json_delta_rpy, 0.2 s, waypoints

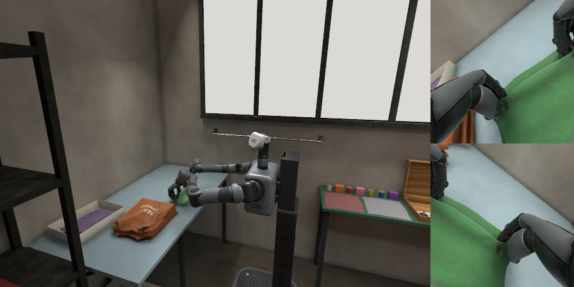R 691 -225 840, -10 7 -99, 99 2 -10, 3, tips 18 40 122, 25 59 124, 6 60 125, -13 54 121. L 684 -35 844, -9 -5 -99, -100 -2 9, 2, tips 18 -41 122, 25 -59 125, 6 -59 124, -13 -54 121. Base. Camera -167 1368 1680, 35 -90 -26, -93 -36 -1

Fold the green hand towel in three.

{"right": {"position": {"x": 16.2, "y": -0.7, "z": -12.2}, "rotation": {"roll": 0.0, "pitch": -2.1, "yaw": -0.1}, "grip": 0.00, "thumb": {"thumb_x": 1.1, "thumb_y": 12.1, "thumb_z": -4.4}, "index": {"index_x": -1.0, "index_y": -10.7, "index_z": -3.9}, "middle": {"middle_x": 0.0, "middle_y": -4.9, "middle_z": -2.6}, "ring": {"ring_x": -0.2, "ring_y": 0.8, "ring_z": 0.0}}, "left": {"position": {"x": 18.5, "y": 0.4, "z": -13.3}, "rotation": {"roll": 0.0, "pitch": -2.4, "yaw": 0.0}, "grip": 0.00, "thumb": {"thumb_x": 1.3, "thumb_y": -11.5, "thumb_z": -4.3}, "index": {"index_x": -1.0, "index_y": 10.2, "index_z": -3.7}, "middle": {"middle_x": 0.0, "middle_y": 4.1, "middle_z": -1.8}, "ring": {"ring_x": -0.2, "ring_y": -0.6, "ring_z": -0.2}}, "base": {"forward": 0.0, "left": 0.0, "turn_left": 0.1}}
